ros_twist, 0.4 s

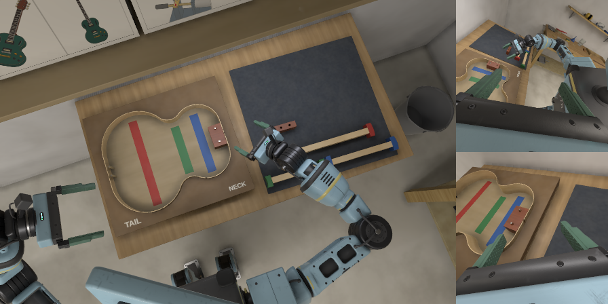R 543 -361 130, 66 43 -62, 55 -83 0, 106. L 431 90 477, -10 -90 -42, -97 0 23, 110. Base. Camera 331 -211 1271, 16 -6 -99, -33 -94 0

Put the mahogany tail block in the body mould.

right_twist: {linear: {x: -0.020, y: -0.162, z: 0.000}, angular: {x: 0.03, y: -0.05, z: -0.67}}
right_gripper: {position: 0.106}
left_twist: {linear: {x: 0.000, y: 0.000, z: 0.000}, angular: {x: 0.00, y: 0.00, z: 0.00}}
left_gripper: {position: 0.110}
cmd_vel: {linear: {x: 0.000, y: 0.000}, angular: {z: 0.000}}
